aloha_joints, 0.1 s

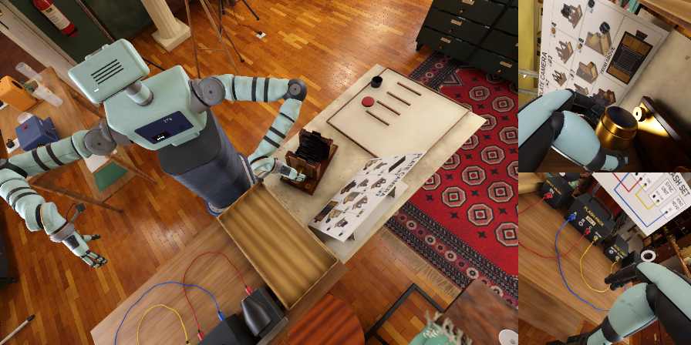R joints 43 105 -23 123 -111 68 -164, 460 -341 320, 0 0 -100, 98 17 0, 81, tips 13 -10 103, 18 89 104, 3 90 105. L joints 51 79 -71 126 71 -128 144, 408 413 105, -14 43 -89, -77 -61 -17, 41, tips 12 -12 105, 20 -66 106, 5 -66 106. Torso joints 214. Base. Camera 788 295 1037, -45 -3 -89, 34 92 -20
[0.890, 1.378, -1.237, 2.196, 1.239, -2.226, 2.517, 0.51, 0.012, -0.012, 0.105, 0.020, -0.066, 0.106, 0.005, -0.066, 0.106, 0.749, 1.825, -0.408, 2.144, -1.937, 1.180, -2.867, 1.00, 0.013, -0.010, 0.103, 0.018, 0.089, 0.104, 0.003, 0.090, 0.105, 0.214, 0.000, 0.000, 0.000]

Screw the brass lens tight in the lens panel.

[0.890, 1.378, -1.238, 2.196, 1.239, -2.226, 2.517, 0.28, 0.016, -0.048, 0.092, 0.019, -0.049, 0.101, 0.004, -0.048, 0.099, 0.749, 1.826, -0.408, 2.144, -1.936, 1.180, -2.867, 1.00, 0.013, -0.010, 0.103, 0.018, 0.089, 0.104, 0.003, 0.090, 0.105, 0.214, 0.000, 0.000, 0.000]
